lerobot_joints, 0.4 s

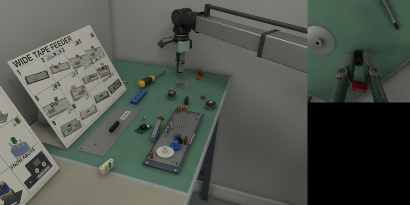R joints 31 92 246 273 0 -92 -71, 891 -500 49, 0 0 -100, 64 -77 0, 14. Torso joints 580. Base. Camera 578 673 561, 30 -81 -50, -94 -35 0
{"j1.pos": 30.7, "j2.pos": 91.5, "j3.pos": 245.9, "j4.pos": 272.6, "j5.pos": 0.1, "j6.pos": -91.6, "j7.pos": -70.8, "grip.pos": 14, "t1.pos": 580.4, "forward.pos": 0.0, "left.pos": 0.0, "turn_left.pos": 0.0}

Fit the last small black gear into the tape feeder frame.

{"j1.pos": 27.3, "j2.pos": 93.6, "j3.pos": 221.9, "j4.pos": 248.1, "j5.pos": 0.1, "j6.pos": -93.6, "j7.pos": -74.4, "grip.pos": 9, "t1.pos": 580.3, "forward.pos": 0.0, "left.pos": 0.0, "turn_left.pos": 0.0}
